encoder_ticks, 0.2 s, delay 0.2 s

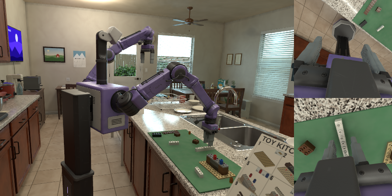R joints 138 26 -9 88 -3 -53 24, 517 -445 58, 0 0 -100, -39 -92 0, 36. L joints 154 -3 33 38 57 -159 96, 481 95 526, 0 0 -100, 0 -100 0, 94. Torso joints 809. Base. Camera -520 -1046 523, 65 74 -18, 75 -66 3
3613,2348,1941,3051,2013,1442,2324,36,3796,2009,2426,2485,2697,237,3135,94,809,0,0,2048

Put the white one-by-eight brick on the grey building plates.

3603,2349,1945,3053,2008,1456,2317,28,3796,2009,2426,2485,2697,236,3135,94,809,0,0,2048
